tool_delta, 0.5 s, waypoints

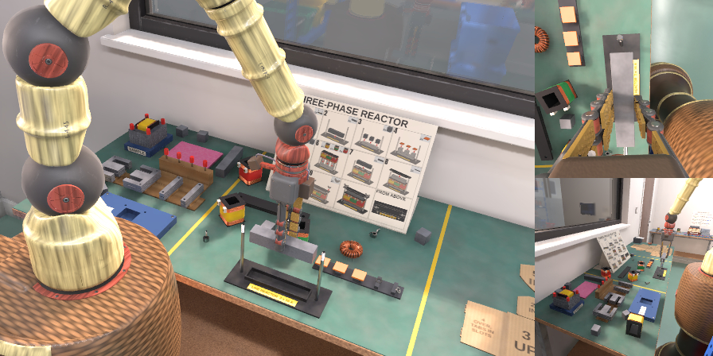R 77 723 848, 0 100 0, -42 0 -91, 29. Base. Camera 878, 3 56 83, 100 -6 0

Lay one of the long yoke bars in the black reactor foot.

R502500592500501500471 B500500500
